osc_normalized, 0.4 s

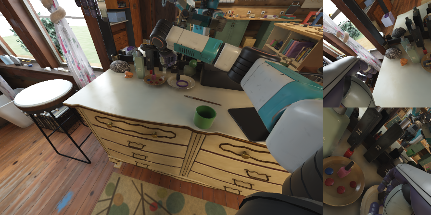R 642 -370 979, -5 -7 -100, 75 -67 1, 9, tips 18 27 104, 18 66 105, 6 36 86, -8 31 78, -18 32 70. L 577 -105 1238, 0 0 -100, -100 0 0, 93, tips 15 10 122, 21 -103 119, 4 -105 123, -13 -106 119, -28 -102 98. Camera 131 -42 1264, 63 -37 -68, -51 -86 0

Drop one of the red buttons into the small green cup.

[0.214, -0.027, -0.238, -0.119, 0.104, -0.055, 0.77, 0.000, 0.000, 0.000, 0.000, 0.000, 0.000, 0.000, 0.000, 0.000, 0.000, 0.000, 0.000, 0.000, 0.000, 0.000, 0.000, 0.000, 0.000, 0.000, 0.000, 0.000, -1.00, 0.000, 0.000, 0.000, 0.000, 0.000, 0.000, 0.000, 0.000, 0.000, 0.000, 0.000, 0.000, 0.000, 0.000, 0.000]
